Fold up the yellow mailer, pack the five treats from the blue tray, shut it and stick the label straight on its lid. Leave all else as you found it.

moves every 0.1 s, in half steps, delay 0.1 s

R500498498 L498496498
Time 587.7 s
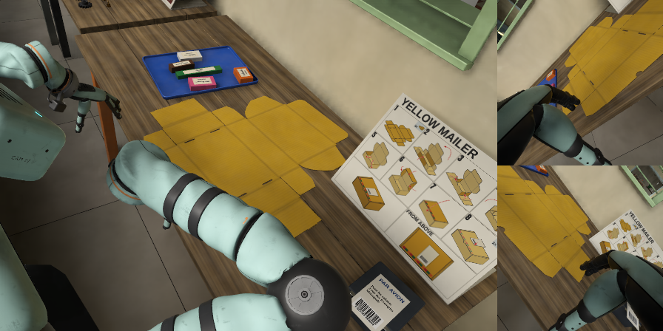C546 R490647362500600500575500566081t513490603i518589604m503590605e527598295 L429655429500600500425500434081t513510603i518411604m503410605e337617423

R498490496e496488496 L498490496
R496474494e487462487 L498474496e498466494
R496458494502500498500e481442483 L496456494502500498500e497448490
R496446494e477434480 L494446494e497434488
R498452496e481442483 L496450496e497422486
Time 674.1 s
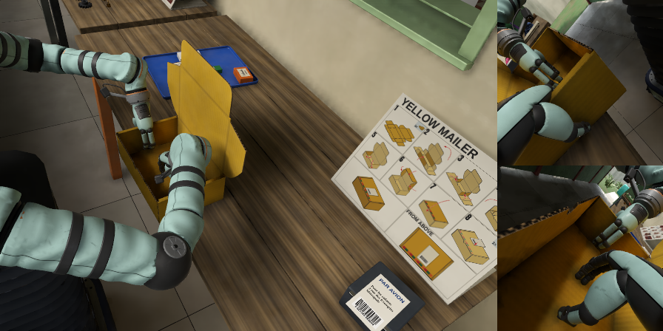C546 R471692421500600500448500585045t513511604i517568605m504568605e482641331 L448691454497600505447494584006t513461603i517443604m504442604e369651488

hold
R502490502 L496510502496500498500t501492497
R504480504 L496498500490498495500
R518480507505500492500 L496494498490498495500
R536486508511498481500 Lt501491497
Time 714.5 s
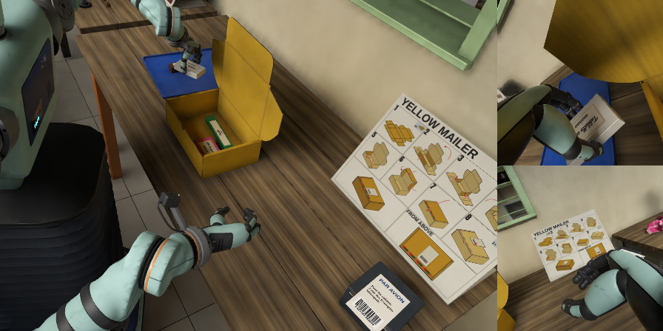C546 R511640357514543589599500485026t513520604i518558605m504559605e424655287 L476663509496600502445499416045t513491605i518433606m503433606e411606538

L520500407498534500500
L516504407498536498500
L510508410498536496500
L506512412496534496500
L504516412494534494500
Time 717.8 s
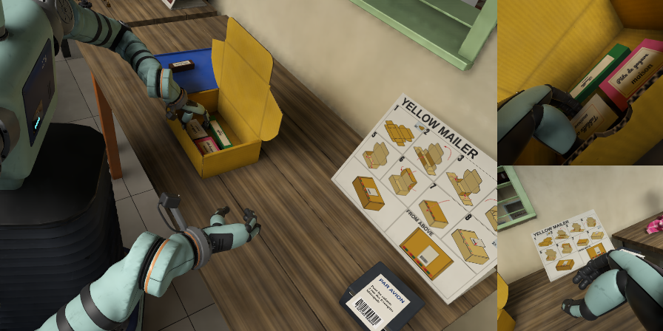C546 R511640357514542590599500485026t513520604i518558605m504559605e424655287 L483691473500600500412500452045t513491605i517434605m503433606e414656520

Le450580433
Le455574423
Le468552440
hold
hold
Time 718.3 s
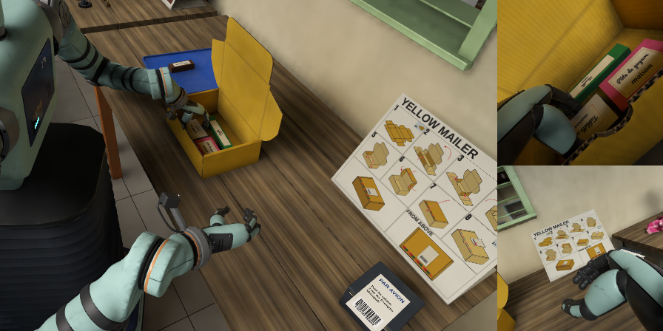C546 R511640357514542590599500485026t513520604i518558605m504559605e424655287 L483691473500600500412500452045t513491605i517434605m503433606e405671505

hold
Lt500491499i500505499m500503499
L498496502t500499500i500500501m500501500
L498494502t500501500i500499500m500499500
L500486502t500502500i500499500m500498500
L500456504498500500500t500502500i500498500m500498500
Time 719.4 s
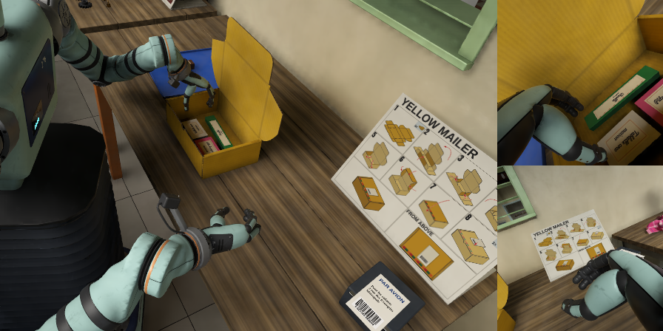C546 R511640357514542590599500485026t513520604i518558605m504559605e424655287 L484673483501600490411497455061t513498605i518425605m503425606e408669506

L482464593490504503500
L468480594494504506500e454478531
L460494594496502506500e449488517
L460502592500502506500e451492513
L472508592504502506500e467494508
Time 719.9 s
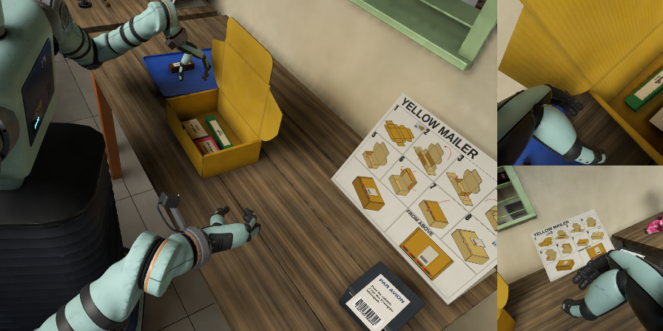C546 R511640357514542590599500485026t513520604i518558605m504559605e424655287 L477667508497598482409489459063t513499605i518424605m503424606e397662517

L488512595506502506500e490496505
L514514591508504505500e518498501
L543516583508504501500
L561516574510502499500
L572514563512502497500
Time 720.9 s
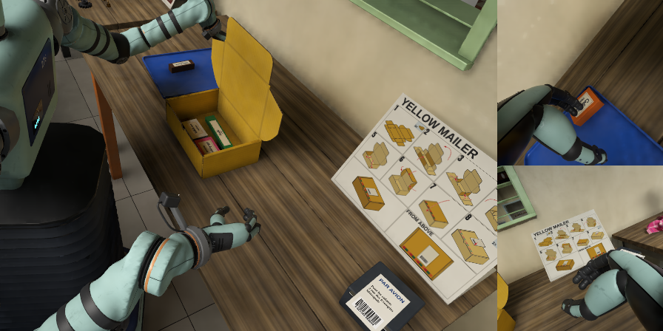C546 R511640357514543589599500485026t513520604i518558605m504559605e424655287 L506676550497600495407495465063t513499605i518424605m503423606e421654518

L586508534510502493500
L553502517508502495500
L516498503
L500496498
hold
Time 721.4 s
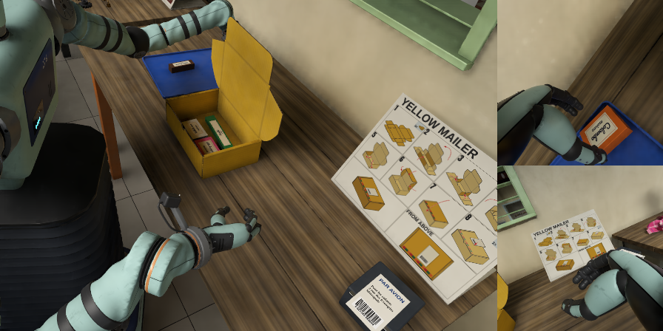C546 R511640357514542589599500485026t513520604i518558605m504559605e424655287 L518677555500600500406500466063t513499605i518424605m503423606e431649517

hold
hold
L502496498
L502496496
hold
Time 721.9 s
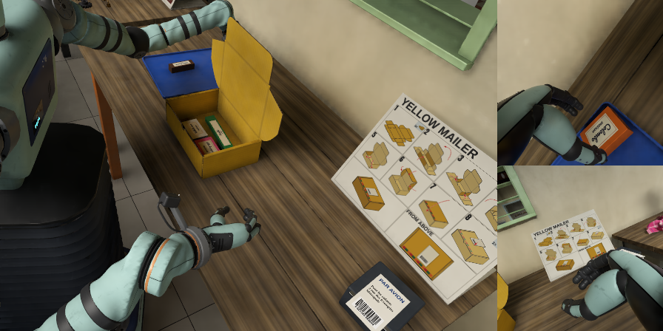C546 R511640357514542589599500485026t513520604i518558605m504559605e424655287 L518678555500600500406500466063t513499605i518424605m503423606e432649517

hold
hold
L500522502t500499500i500501500
L502548506500498500500t500493500i500504500m500502499
L500550504t500499500i500501500m500501500
L498540502t500493500i500505500m500503500
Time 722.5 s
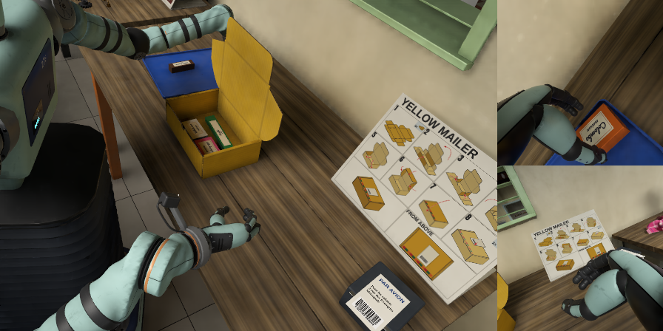C546 R511640357514542589599500485026t513520604i518558605m504559605e424655287 L519685556500600500406500465058t513496605i518426605m503424605e432650515

L492522497t500501500i500499500m500501500
L488506495
L490502495m500499500
L494504498
L498502500
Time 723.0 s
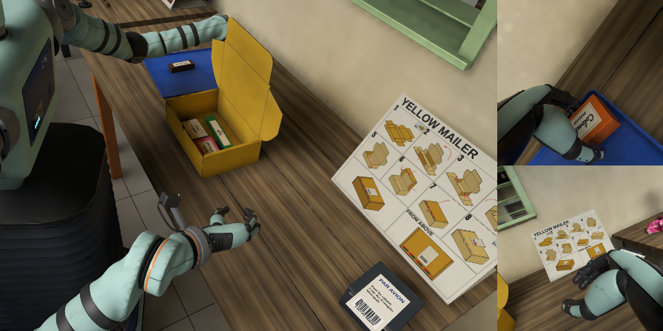C546 R511640357514542589599500485026t513520604i518558605m504559605e424655287 L517690555500600500406500465058t512495605i518425605m503425605e430652515

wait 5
L496496500
hold
hold
hold
Lt500496500i500505500m500505500
hold
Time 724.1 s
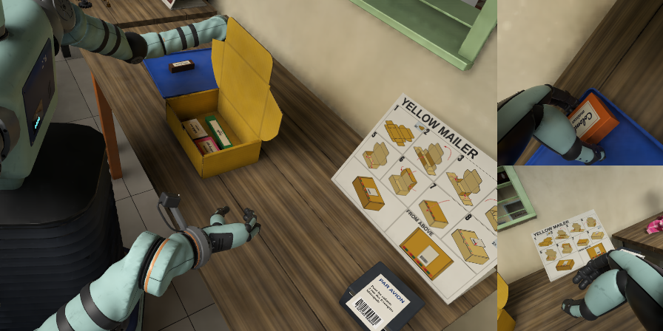C546 R511640357514542589599500485026t513520604i518558605m504559605e424655287 L517690555500600500406500465058t512496605i518425605m503425605e430652515

Lt500496500m500505500
Lt500496500i500505500m500505500
Lt500496500i500505500m500505500
Lt500501500i500505500m500505500
Lt500497500i500501500m500501500
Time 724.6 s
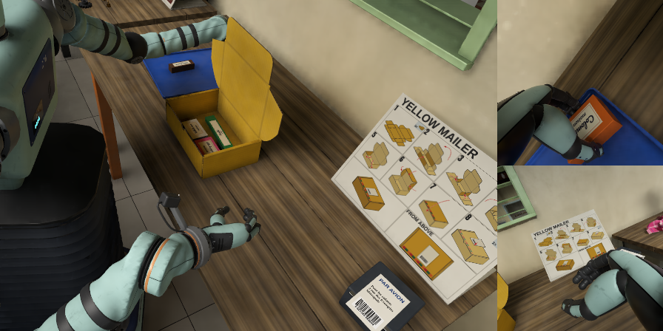C546 R511640357514542589599500485026t513520604i518558605m504559605e424655287 L517690555500600500406500465048t513492605i518432605m503432606e430652515

Lt501489499i500504499m500502499
Lt501482498i500508499m500503499
Lt501482498i500509499m500504499
L498474500t501482498i500512499m500507499
L498438498
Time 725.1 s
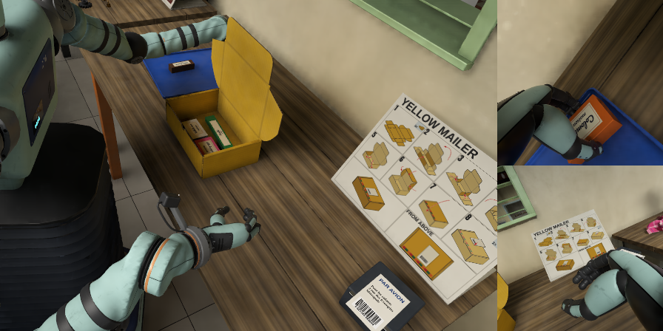C546 R511640357514542589599500485026t513520604i518558605m504559605e424655287 L517690555500600500406500465046t513490605i518432605m503432605e430652515

L494410496500502498500e505486508
L488396493500504498500
L481392487500506498500
L471396480502510498500
L464400474502514498500
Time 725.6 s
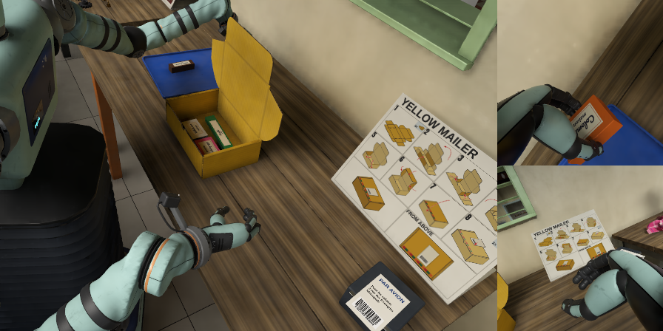C546 R511640357514542589599500485026t513520604i518558605m504559605e424655287 L514665553502600501405502468045t513490605i518433605m503432605e429648519

L454404469500516498500
L446410464500520498500
L441418458502522496500
L437422454500524496500
L437426448498524498500
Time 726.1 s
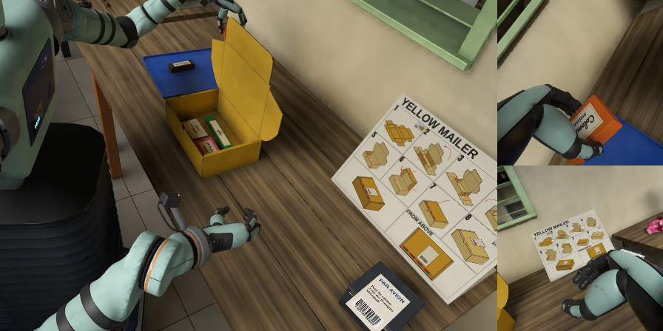C546 R511640357514542590599500485026t513520604i518558605m504559605e424655287 L502643545505600503402506483045t513490605i518433606m503432605e422645525

L440430440498522500500e466470528
L446434432496518502500
L457438423494514504500
L466444414492510507500
L474452406489504509500e490430525
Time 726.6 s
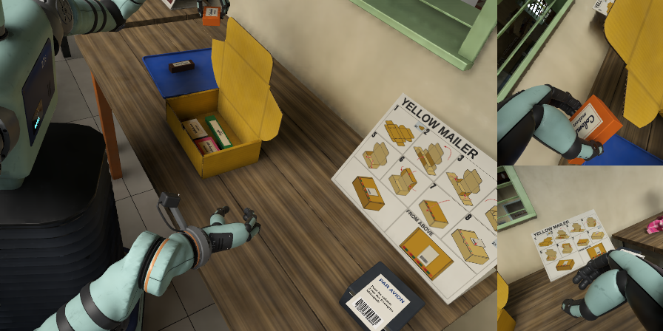C546 R511640357514542589599500485026t513520604i518558605m504559605e424655287 L488625528507600502400507501045t513490605i518433606m503432605e412635533

L484458401489498511500e507424518
L495466397487494515500e519416513
L503478396485490517500e532420504
L507496398487486513500e540436495
L508516400491484509500e545462491
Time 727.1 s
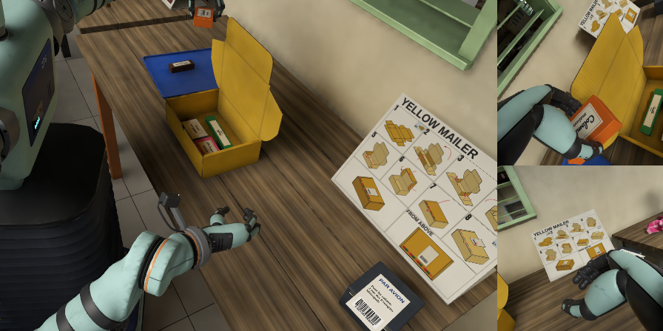C546 R511640357514543589599500485026t513520604i518558605m504559605e424655287 L485616500495600493400494498045t513490605i518433605m503432605e414613537

L508536404494482506500e553488485
L510552412496480500500e557508480
L511566421498480498500e560522474
L511574427500480498500e562532470
L508580432504480496500e562538464
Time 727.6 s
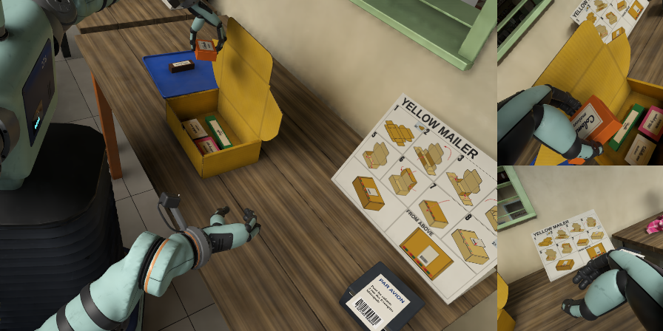C546 R511640357514543589599500485026t513520604i518558605m504559605e424655287 L488628475492599489403490480045t513490605i518433605m503432605e429610533

L508584436506480494500e561544460
L508586440506480494500e557548454
L508590444508482495500e554554447
L507590448510482495500t500482497m501507499e550556443
L507592452510480495500e544558441
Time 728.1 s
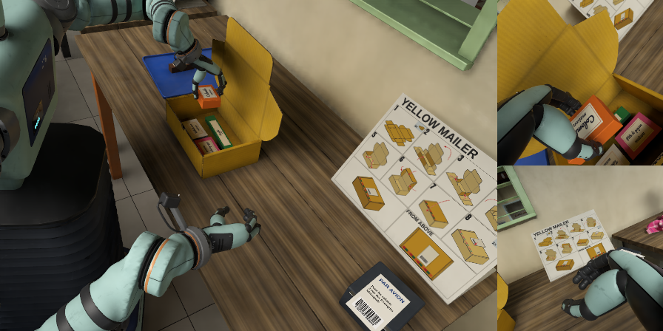C546 R511640357514543589599500485026t513520604i518558605m504559605e424655287 L491652459497600494408495462045t513490605i518433606m503432605e445621521

L504572464508486495500
L501532482
L498504498
L496498502500500500500
hold
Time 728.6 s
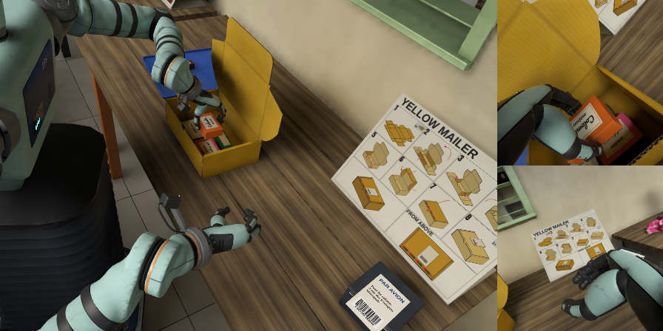C546 R511640357514542590599500485026t513520604i518558605m504559605e424655287 L493667451501600500412501453045t512490605i518433606m504432606e452630512

hold
L504530502
L506564504
L504572504
L502566504
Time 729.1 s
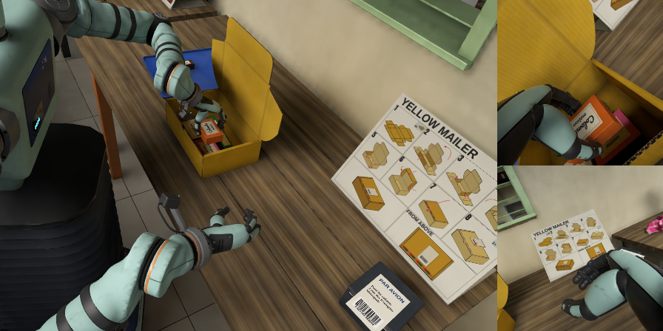C546 R511640357514542590599500485026t513520604i518558605m504559605e424655287 L494674452500600501412500452045t512490605i518433606m504432606e449636511

L500546502
L498526500t502482497i499511498
L498510500
hold
L498498502
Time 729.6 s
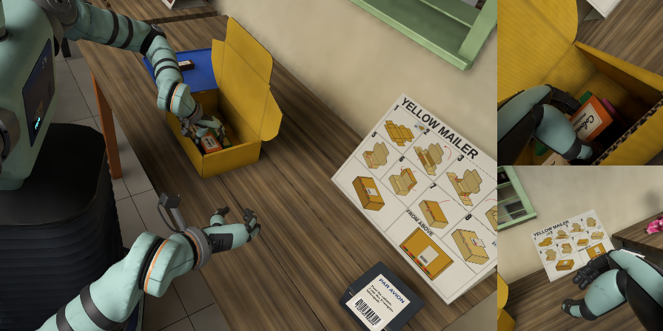C546 R511640357514542590599500485026t513520604i518558605m504559605e424655287 L495686452500600500412501453045t512490604i518433605m504432606e446642510

hold
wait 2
L498496502500498500500t501491499i500505499m500503499
Lt501500500i500501500m500501500
L498494500t500501500i500499500m500499500
L498486500t500501500i500498500m500498500
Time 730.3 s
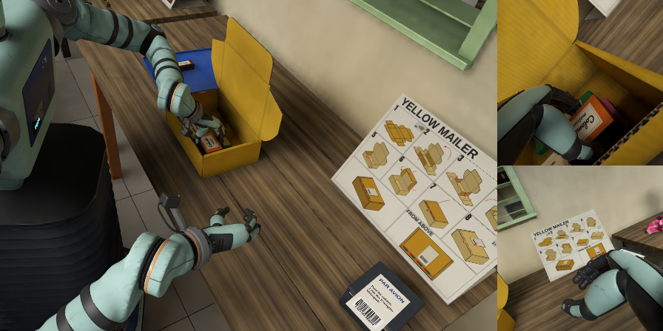C546 R511640357514542590599500485026t513520604i518558605m504559605e424655287 L495686452500600500412500452048t513492604i518432605m504432606e446642510

L498454504498504502500t499501500i500498500m500497500
L499420510496508506500t500502500i500497500m500497500
L502406524495516512500t500507500i500493500m500493500
L504404538493524518500t500506500
L503406544491528521500t500504500
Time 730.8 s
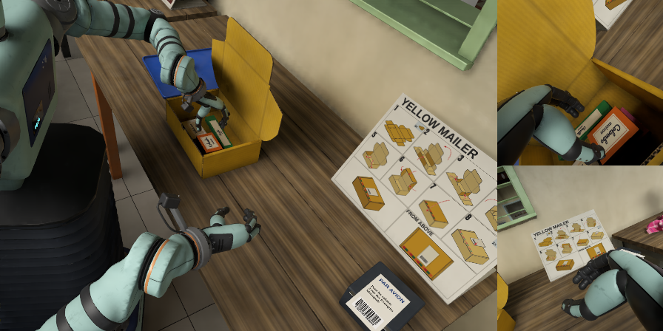C546 R511640357514542590599500485026t513520604i518558605m504559605e424655287 L495666457492600497408491463060t513497605i518425605m504425606e446629518

L503410546491530521500t500501500
L497420554493532518500
L490430563495534516500e455464539
L481446575497534512500e441478542
L472462584496534506500e427486541
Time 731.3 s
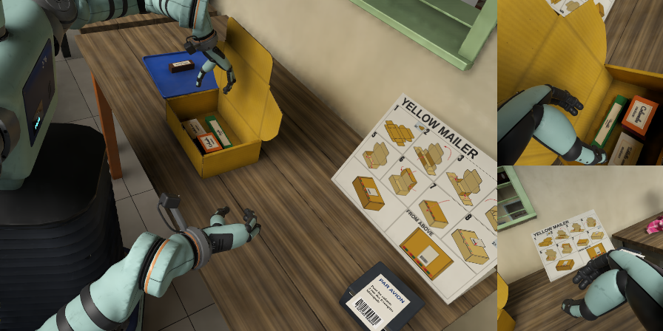C546 R511640357514542590599500485026t513520604i518558605m504559605e424655287 L494647471476597495403476491063t513498605i518424605m504423606e438618527

L464476592496536502500e413492540
L460486598496536500500e401496538
L455496599496534496500e398502529
L453504599496534494500e403514520
L456512597494534494500e417528509
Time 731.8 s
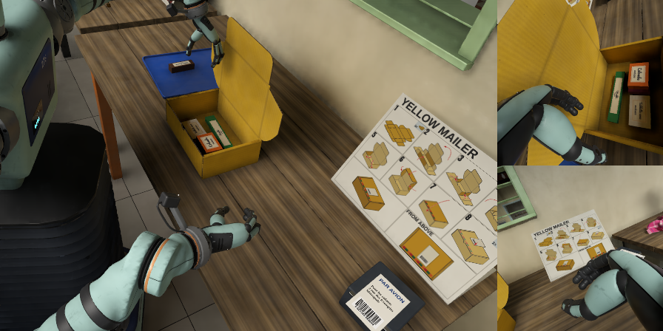C546 R511640357514542590599500485026t513520604i518558605m504559605e424655287 L482643500478597499406479528063t513498605i518424605m504423606e407616538

L456518595494532496500e432546500
L456526597496530494500
L458532597496530494500
L460538596496532494500
L464544592498532494500e485544487
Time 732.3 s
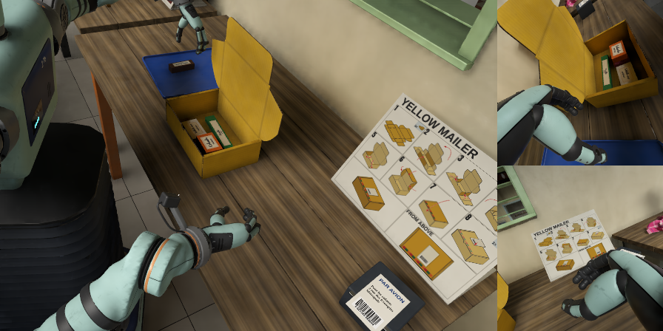C546 R511640357514542590599500485026t513520604i518558605m504559605e424655287 L472650524485599499416488553062t513498605i518424605m504423606e393627537

L468552590498530494500e499542486
L472558586499530492500
L477564583501530492500
L479570581501530492500
L483574577501530490500
